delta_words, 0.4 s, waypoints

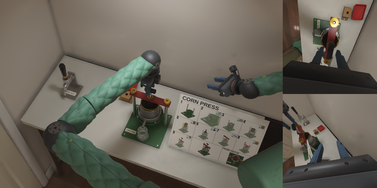R 326 1345 1000, -60 56 57, 69 1 72, 44. L 31 1368 983, 1 100 1, 42 -1 91, 40. Base. Camera 2482, -1 82 57, 100 1 0

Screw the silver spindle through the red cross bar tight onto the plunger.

R right 0 L left 26 up 50 near 66 B500500500
